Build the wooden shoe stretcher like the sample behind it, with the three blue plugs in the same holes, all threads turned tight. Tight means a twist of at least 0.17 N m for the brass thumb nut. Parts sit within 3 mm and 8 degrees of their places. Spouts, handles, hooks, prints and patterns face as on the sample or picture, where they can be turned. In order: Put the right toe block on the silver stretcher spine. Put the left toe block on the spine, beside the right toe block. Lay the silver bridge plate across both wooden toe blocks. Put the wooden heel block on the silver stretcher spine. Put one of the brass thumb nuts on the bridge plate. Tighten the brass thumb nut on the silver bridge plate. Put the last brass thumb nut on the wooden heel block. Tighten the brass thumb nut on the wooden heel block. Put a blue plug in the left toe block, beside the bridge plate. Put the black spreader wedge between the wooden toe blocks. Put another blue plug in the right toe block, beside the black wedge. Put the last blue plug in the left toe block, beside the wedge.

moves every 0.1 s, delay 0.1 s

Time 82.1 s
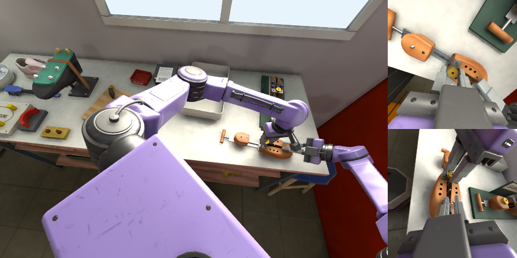C561 R597662320429555544510446584013e603594229 L578661324500600500599500511030e498594344 E548561

L501502501500566500500
L501502501500573500500e499509497
L501502501500575500500
L501502501500576501500e499509496
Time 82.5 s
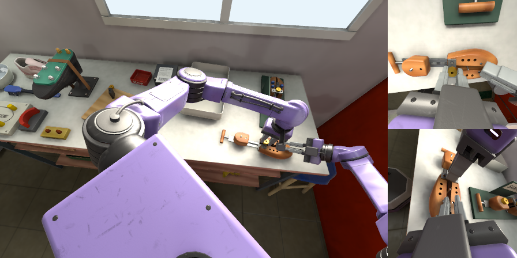C561 R597662320429555544510446584013e603594229 L578661324501600500584499446022e497595343 E548561

L501502501500577501500
L501502501500577500500e499508497
L501502501500577500500e499508497
L501502501500576500500
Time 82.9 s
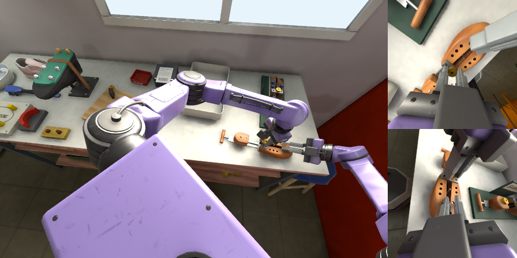C561 R597662320429555544510446584013e602594229 L578661324500600500517500401022e497598342 E548561

L501502501500576500500e499507497
L501502501500576500500e499507497
L501502501500577500500
L501502501500577500500e499507497
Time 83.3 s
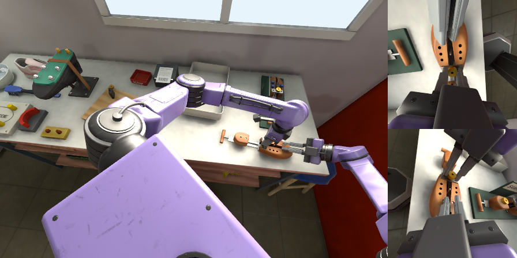C561 R597662320429555544510446584013e602594229 L578661324500600500439500421022e497600342 E548561

L501502501500577500500
L501502501500576500500e499507497
L501502501500576500500e499507497
L501502501500576500500
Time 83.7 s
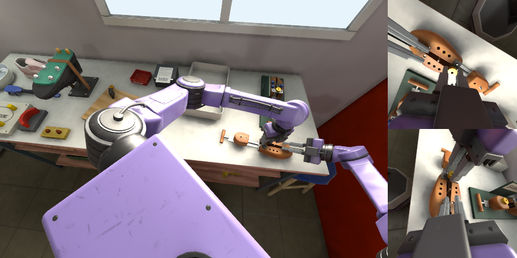C561 R597662320429555544510446584013e602594229 L578661324500600500400500493022e497601341 E548561

L501502501500577500500e499506497
L501502501500577500500e499506497
L501502501500577500500
L501502501500576500500e499506497
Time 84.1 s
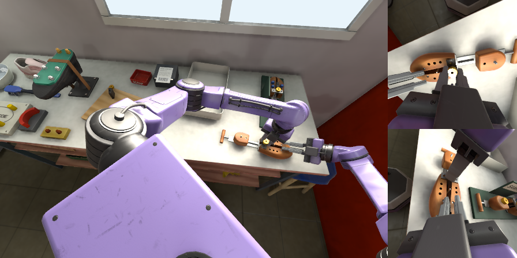C561 R597662320429555544510446584013e602594229 L578661324500600501428500569022e496603340 E548561

L501502501500576500500
L501502501500576501500e499506497
L501502501500577501500e499506497
L501502501500573500500
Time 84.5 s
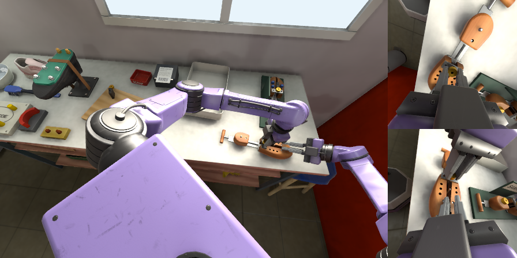C561 R597662320429555544510446584013e602594229 L578661324500600500502500600022e496604339 E548561

L501502501500554500500
hold
hold
hold
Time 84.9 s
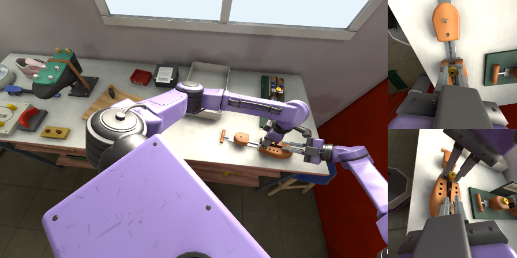C561 R597662320429555544510446584013e603594229 L578661324500600500555499583022e496605339 E548561

hold
hold
L501501501500477500510e500501499
L501501501500454500508e500501499
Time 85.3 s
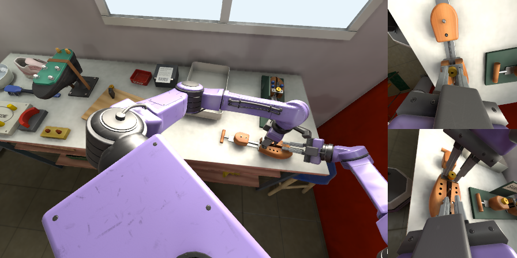C561 R597662320429555544510446584013e603594229 L578661324500600500556499583022e496605339 E548561

L501501501500434500500
L501501502500427500500e500497501
L501502502500424500500
L501502503500424500500e500498501
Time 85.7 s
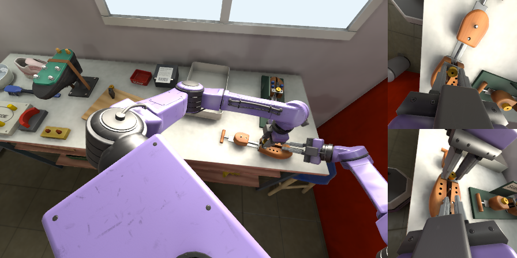C561 R597662320429555544510446584013e602594229 L578661324500600501493499600030e496605339 E548561

L500502503500424500500
L500502502499424500500e500498502
L500502502499423500500e500497502
L501502501499423500500
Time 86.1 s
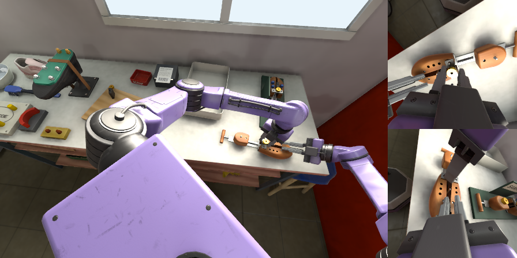C561 R597662320429555544510446584013e602594229 L578661324500600500421500562030e496603340 E548561

L501502501500423500500e501496502
L501501501500424500500e501496502
L501501501500424500500
L501501501500424500500e501496502
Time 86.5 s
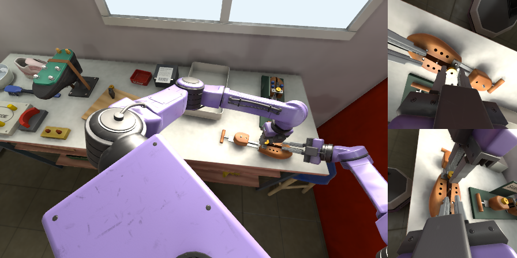C561 R597662320429555544510446584013e602594229 L578662324500600500401500483030e496602341 E548561

L501501502500424501500
L501501501499423501500e501497501
L502501502499423500500
L501501501499423500500e500496502
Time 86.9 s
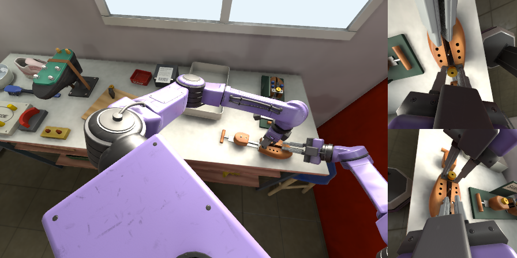C561 R597662320429555544510446584013e602594229 L578661324500600500446500416030e497600342 E548561

L501501502500424500500e501495502
L501501501500424500500e501496502
L501501501500424500500
L501501501500423500500e501494502
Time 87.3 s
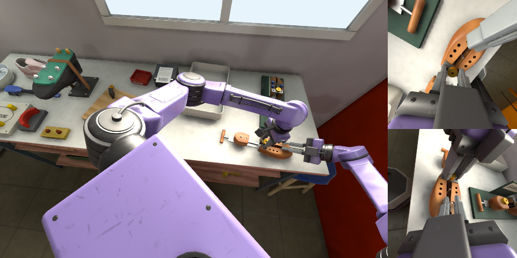C561 R597662320429555544510446584013e603594229 L578661324500600500527500404030e497599342 E548561

L501501502500423500500
L501501502499423500500e502496501
L501501502499424500500
L501501501499428500500e501497501
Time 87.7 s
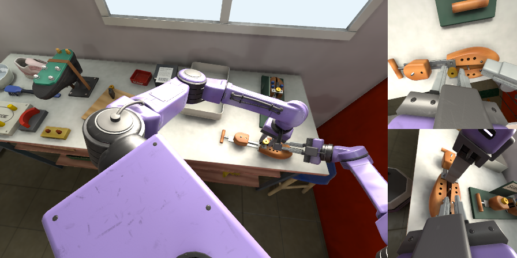C561 R597662320429555544510446584013e602594229 L578662324500600500589500455030e497596343 E548561

L501501501500447500500
L501501501500469500500
hold
hold
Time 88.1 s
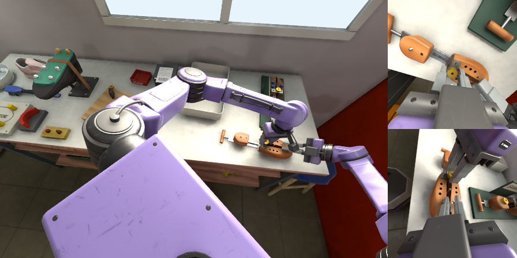C561 R597662320429555544510446584013e602594229 L578661324500600500600500509030e497595343 E548561

hold
hold
L501502501500523500470
L501502501500547500500e500506498
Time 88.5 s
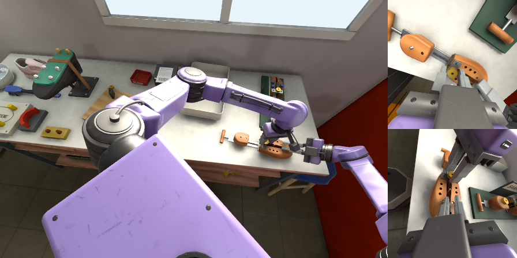C561 R597662320429555544510446584013e602594229 L578661324500600500599499511030e497595343 E548561

L501502502500566501500
L501502502500573501500e499508497
L501502502500575501500
L501502502500576500500e498507498
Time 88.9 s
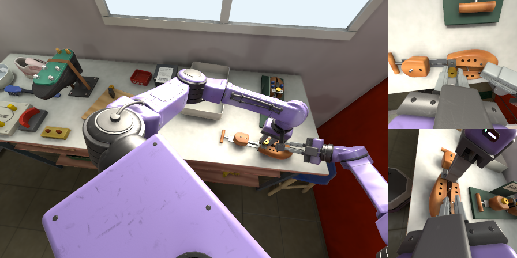C561 R597662320429555544510446584013e602594229 L578661324500600500584500446022e497596343 E548561

L501502502500576500500e498508497
L501502502500577500500
L501502502500577501500e499507497
L500502502500577501500e499507497
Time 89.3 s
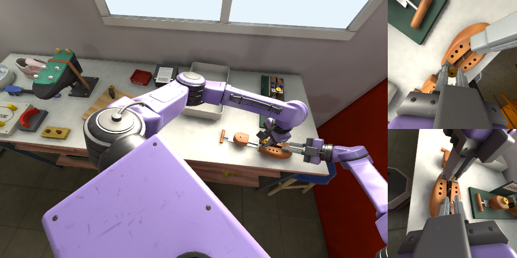C561 R597662320429555544510446583013e602594230 L578662324501600500517500401022e497599342 E548561

L501502502500576501500
L501502502500576500500e499507497
L501502502500576500500
L501502502500577500500e499507497
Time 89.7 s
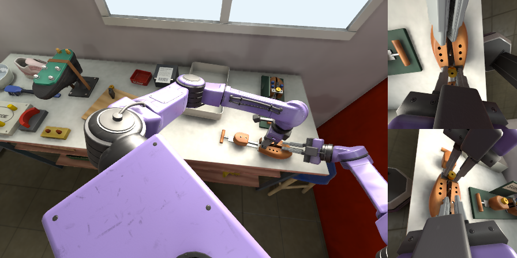C561 R597662320429555544510446583013e602594230 L578662324500600500438500421022e497600342 E548561

L501502502500577500500e499506497
L501502502500577500500e499507497
L501502502500576500500
L501502502500576500500e499505498
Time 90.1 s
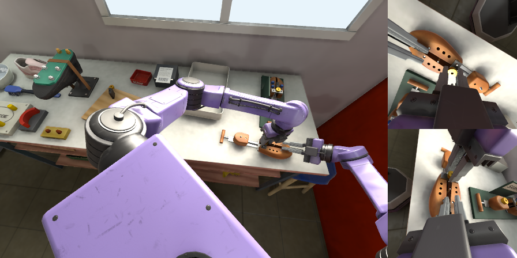C561 R597662320429555544510446583013e602594230 L578662324500600500400500493022e496602341 E548561

L501502502500576500500e499506497
L501502502500577500500
L501502502500577500500e499506497
L501502502500577500500
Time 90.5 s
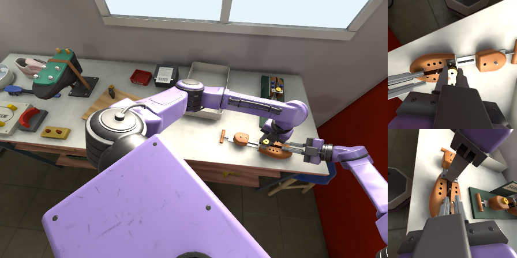C561 R597662320429555544510446583013e602594229 L578662324500600500428500569022e496603340 E548561

L501502502500576500500e499506497
L501502502500576500500
L501502502500576500500e499506497
L501502502500573500500
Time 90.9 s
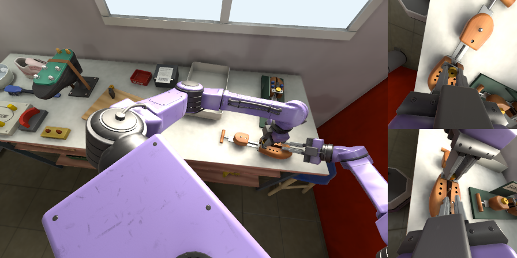C561 R597662320429555544510446583013e602594229 L578662324500600500502500600022e496605339 E548561

L501501502500554500500e499505498
hold
L501501502500513500500
hold
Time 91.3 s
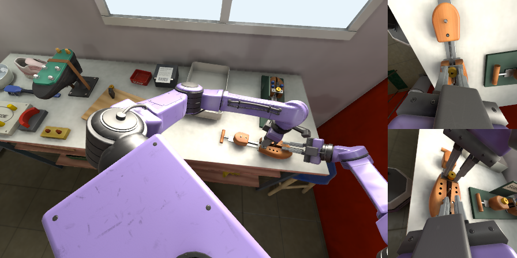C561 R597662320429555544510446583013e602594229 L578661324500600500555500583022e496606339 E548561

hold
hold
hold
L501501502500477500510
L501501502500453500508e500498501
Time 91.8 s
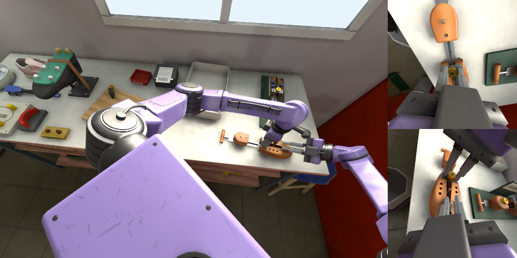C561 R597662320429555544510446583013e603594229 L578661324500600500557500582022e496606339 E548561

L501501501500434500500
L501502501500427500500e501498501
L501502501500425500500e501497501
L501502501500424500500e501498501
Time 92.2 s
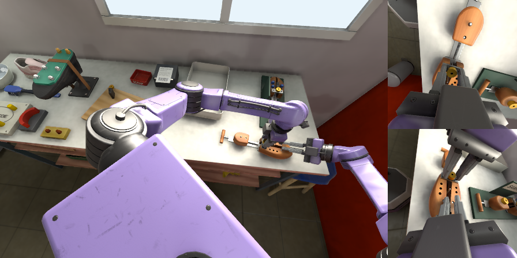C561 R597662320429555544510446584013e603594229 L578661324500600500503500600030e496605339 E548561

L501501501500424500500
L501501501500423500500e501496502
L501501501500423500500
L501502501499423500500e501497501
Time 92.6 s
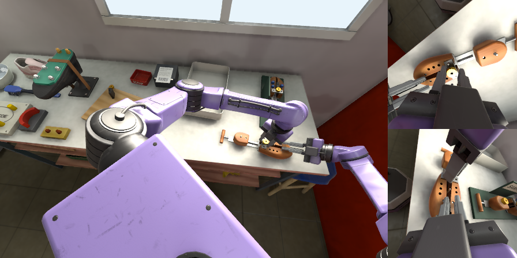C561 R597662320429555544510446584013e603594229 L578662324500600501428500570030e496603340 E548561

L501501501500424500500e501497501
L501501502500424500500
L501501501500424500500e501496502
L501501501499424500500e501496502
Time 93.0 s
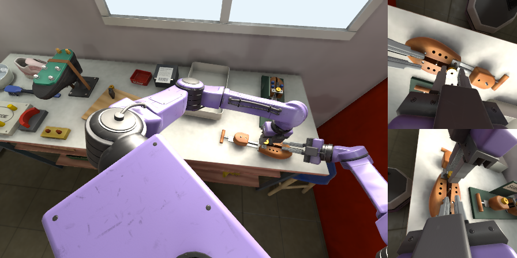C561 R597662320429555544510446584013e602594229 L578662324500600501400500493030e496602341 E548561

L501501501499424500500e501498501
L501501502499423500500
L501501502500423500500e502495502
L501501501500423500500
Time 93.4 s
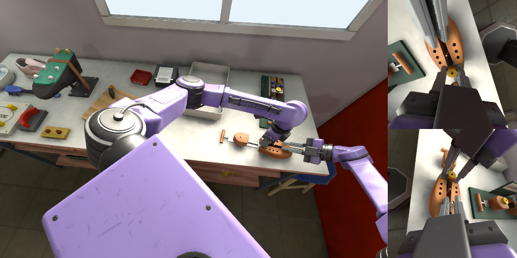C561 R597662320429555544510446584013e602594229 L578662324500600500438500422030e496601341 E548561

L501501501500424500500e501495502
L501501501499424500500e501495502
L501501501499424500500e501495502
L501501502499423500500e502495502
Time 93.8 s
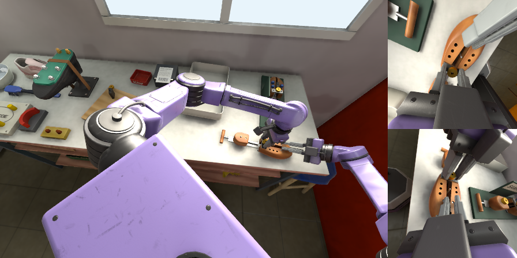C561 R597662320429555544510446584013e602594229 L578662324500600501516501401030e497599342 E548561

L501501502500423500500
L501501502500423500500e502494502
L502501501500424500500e501493502
L501501501499428500500e501496501
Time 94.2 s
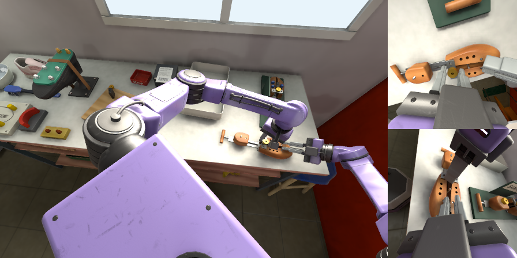C561 R597662320429555544510446584013e603594229 L578661324501600501584500446030e497597343 E548561

L501501501499447500500
L501501501499469500500
hold
hold
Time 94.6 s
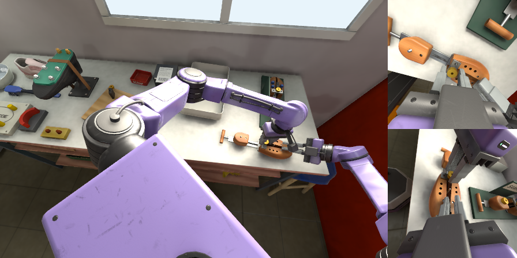C561 R597662320429555544510446584013e602594229 L578662324500600500600500507030e497596343 E548561

hold
hold
L501501502500523500470e500503499
L501501502500546500500
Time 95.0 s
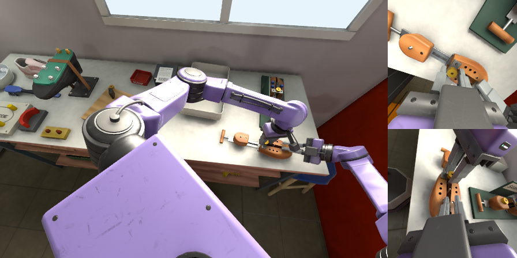C561 R597662320429555544510446584013e602594229 L578662324500600500599500511030e497595343 E548561

L501501501500566500500e499506498
L501501501500573500500e498507498
L501501501500576500500e499508497
L501501501500576500500e499508497
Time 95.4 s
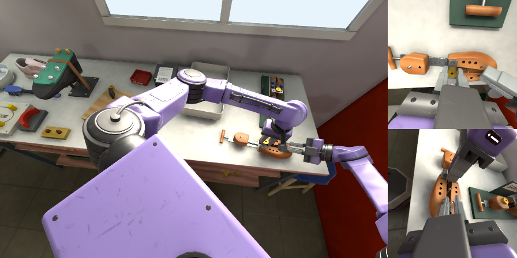C561 R597662320429555544510446584013e602594229 L578662324500600500590500455023e497597343 E548561

L501501501500577500500
L501501501500576500500e499506498
L501501502500577500500e499506498
L501501502500576500500
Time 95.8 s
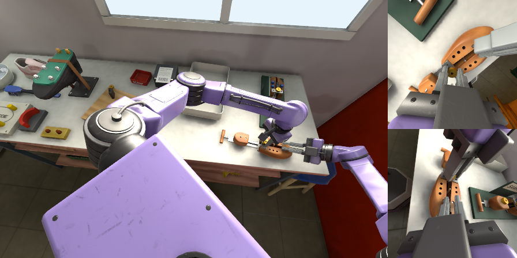C561 R597662320429555544510446584013e602594229 L578662324500600500527500404023e497599342 E548561

L501501502500577500500e499506497
L501501502500576500500
L501501502500577500500e499507497
L501501502500576500500
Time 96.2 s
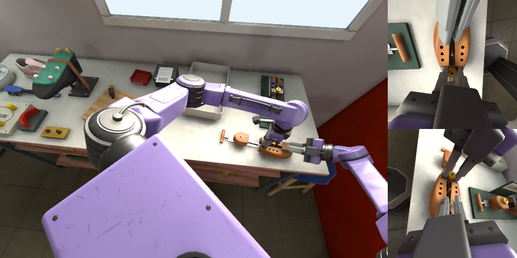C561 R597662320429555544510446583013e602594229 L578662324500600500447500415023e497600341 E548561

L501501502500577500500e498507497
L501501502500577500500
L501501502500577500500e498506497
L501501502500576500500
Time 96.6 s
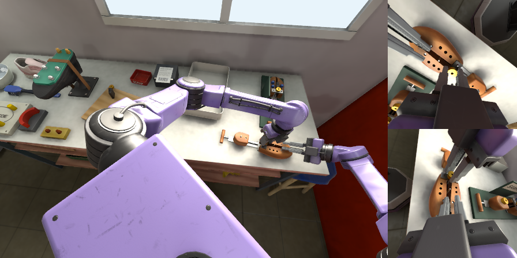C561 R597662320429555544510446583013e602594229 L578662324500600500402500483023e496602341 E548561

L501501502500576500500e498506497
L501501502500576500500
L501501502500576500500e498506497
L501501502500576500500
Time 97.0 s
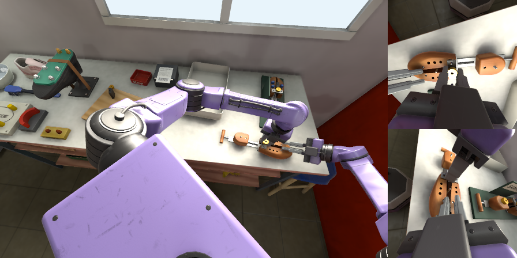C561 R597662320429555544510446583013e602594229 L578662324500600500421499561023e496603340 E548561

L501501502500577500500e498507497
L501501502499577500500
L501501502499577500500e499506497
L501501502500573500500
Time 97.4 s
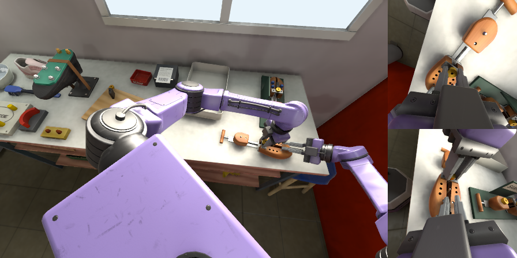C561 R597662320429555544510446583013e602594229 L578662324500600501492499600023e496605339 E548561

L501501502500553500500
L501501502500531500500
hold
hold
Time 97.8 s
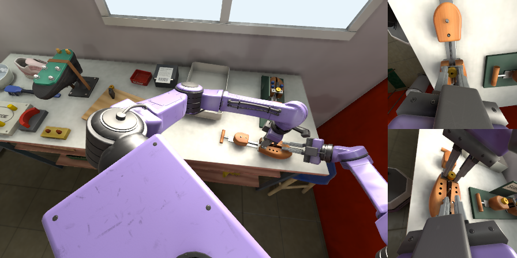C561 R597662320429555544510446583013e602594230 L578662324500600501554499584023e496605339 E548561

hold
hold
hold
L501501502500476500510e500502499
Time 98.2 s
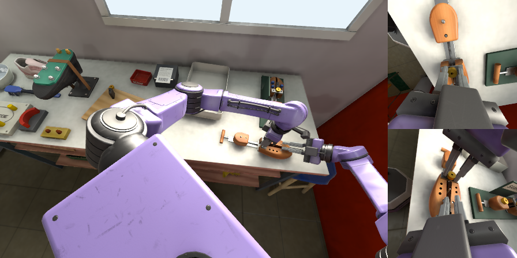C561 R597662320429555544510446583013e602594230 L578662324500600501557499582023e496605339 E548561

L501501502500453500508
L501501501499434500500e501500500
L502501501499427500500
L501502501500425500500e501498501
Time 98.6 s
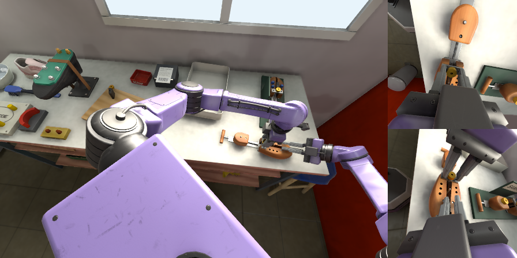C561 R597662320429555544510446584013e602594229 L578662324500600500513500599031e496605339 E548561

L501502501500424500500e501498501
L501502501500424500500
L501501501500424500500e501497502
L501501501500424500500
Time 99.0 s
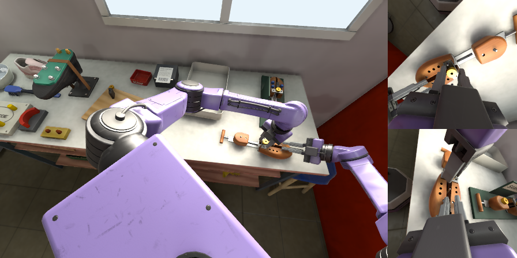C561 R597662320429555544510446584013e602594229 L578662324500600500436500577031e496604340 E548561

L501501501500423500500e501497501
L501501501499423500500
L501501501499423500500e501497501
L501501501499424500500e501498501
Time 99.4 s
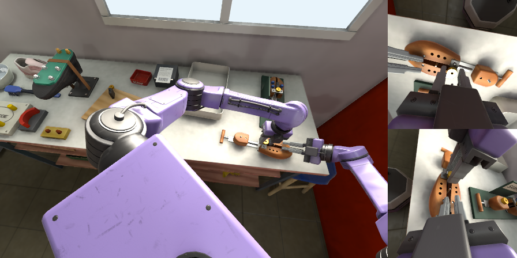C561 R597662320429555544510446584013e602594229 L578662324500600500400500504031e496603340 E548561

L501501501500424501500
L501501501500424501500e503496501
L501501502500423500500
L501501501500423500500e500496502
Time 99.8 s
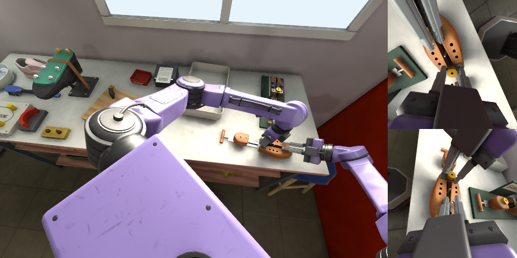C561 R597662320429555544510446584013e602594229 L578662324500600500430500429031e497601341 E548561

L501501502500423500500
L501501501499424500500e501496502
L501501501499424500500e501496502
L501501501500424500500
